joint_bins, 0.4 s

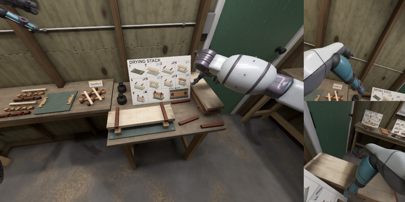R joints 86 57 -70 102 37 -103 131, 766 -431 997, 31 1 -95, 5 -100 0, 119, tips 21 -19 149, 30 130 153, 5 135 151. L joints 61 41 11 115 62 -80 56, 715 357 1381, 44 -73 -52, -90 -36 -26, 119, tips 21 14 152, 30 -130 154, 6 -130 154. Torso joints 497. Base. Camera 184 -8 1465, 68 -7 -73, -11 -99 0

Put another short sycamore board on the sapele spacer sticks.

121 126 123 125 124 137 136 255 128 131 130 128 121 131 128 127 129 128 128 128 128 128 128 128 255 128 128 128 128 128 128 128 128 128 128 128 128 128
